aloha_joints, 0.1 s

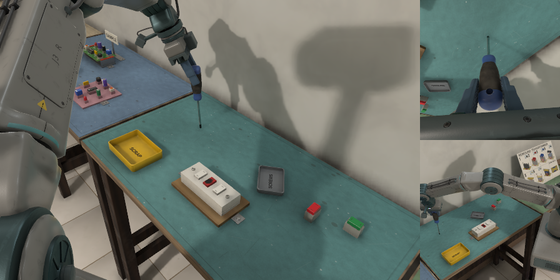R joints -28 63 -28 54 -1 64 89, 748 99 173, 14 -41 -90, 95 30 2, 32. Torso joints 600. Base. Camera -13 -214 589, 75 26 -61, 34 -94 2
[-0.485, 1.102, -0.481, 0.939, -0.025, 1.116, 1.545, 0.29, 0.600, 0.000, 0.000, 0.000]

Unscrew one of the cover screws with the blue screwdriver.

[-0.375, 1.085, -0.370, 0.906, 0.080, 1.146, 1.443, 0.27, 0.600, 0.000, 0.000, 0.000]
